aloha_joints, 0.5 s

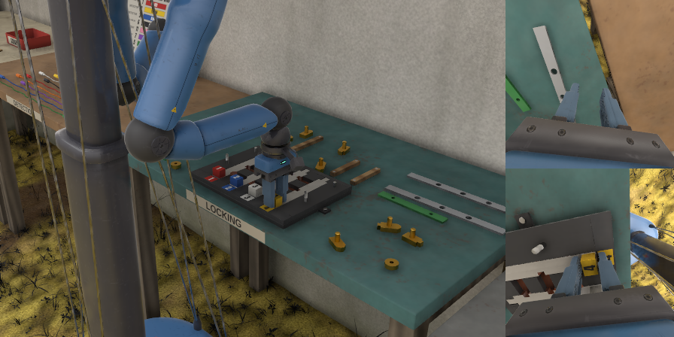R joints 7 -35 128 0 -92 -96, 222 -232 39, 1 0 -100, -100 1 -1, 31. L joints 33 -2 113 0 -111 -65, 358 400 91, 0 0 -100, 52 85 0, 37. Torso joints 787. Base. Camera -714 -1145 769, 61 65 -44, 73 -69 0
[0.584, -0.039, 1.970, -0.001, -1.930, -1.136, 0.39, 0.118, -0.618, 2.238, 0.001, -1.606, -1.680, 0.33, 0.787, 0.000, 0.000, 0.000]

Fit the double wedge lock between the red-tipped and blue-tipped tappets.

[0.582, -0.038, 1.968, -0.002, -1.930, -1.134, 0.39, 0.040, -0.528, 2.313, -0.003, -1.768, -1.528, 0.30, 0.787, 0.000, 0.000, 0.000]
